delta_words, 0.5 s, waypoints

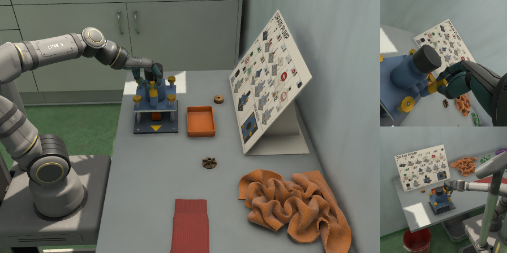R -122 652 989, 28 96 -5, 94 -26 22, 5, tips 10 32 102, 22 49 105, 3 50 105. Base. Camera 809, -1 63 77, 100 1 0

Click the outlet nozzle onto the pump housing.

R right 2 near 1 tipaway 0 close 5t506520492i495484493m501491496 B500500500
